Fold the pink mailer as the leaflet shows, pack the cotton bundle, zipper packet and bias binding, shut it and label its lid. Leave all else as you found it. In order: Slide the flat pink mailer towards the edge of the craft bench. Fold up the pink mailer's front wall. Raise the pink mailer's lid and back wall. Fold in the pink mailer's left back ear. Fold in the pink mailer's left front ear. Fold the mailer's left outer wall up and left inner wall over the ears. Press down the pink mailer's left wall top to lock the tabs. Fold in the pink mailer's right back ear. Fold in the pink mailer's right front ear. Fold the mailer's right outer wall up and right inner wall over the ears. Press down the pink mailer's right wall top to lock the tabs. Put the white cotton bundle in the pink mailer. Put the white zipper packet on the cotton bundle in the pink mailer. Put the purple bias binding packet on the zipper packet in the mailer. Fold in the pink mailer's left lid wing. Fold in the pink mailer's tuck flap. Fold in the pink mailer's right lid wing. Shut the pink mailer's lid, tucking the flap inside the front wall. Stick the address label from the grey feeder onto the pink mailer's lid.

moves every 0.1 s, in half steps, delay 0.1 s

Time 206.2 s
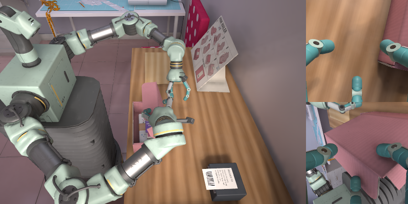C548 R508642367494558581454570446063t500460646i535520646m465517646e453631288 L532676416503587450434465434075t500546647i539477647m461477647e474614487

R453534494495470459500e475514477 L499518426
R457538495497468461500i499501501m502505500e477512478 L498516428
R461542496498466459500 L498516428
R466542497498466459500i499502501 L498518428e513518432
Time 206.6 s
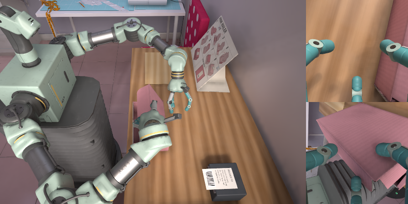C548 R500647366494561579481577439064t500460646i535519646m465519647e447634282 L533679404504587450434465434075t500546647i539477647m461477647e477616476

R469540497498468459500m503504500 L500516432
R477526499498478472500 L499510455
hold
Ri498503500
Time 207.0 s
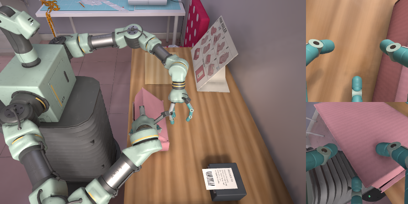C548 R493655365494564577516577438065t500460646i535519647m464520647e443636279 L533683390503587450434465434075t500546647i539477647m461477647e479619466

Rm504503499 L497496503
hold
hold
Rm505502499
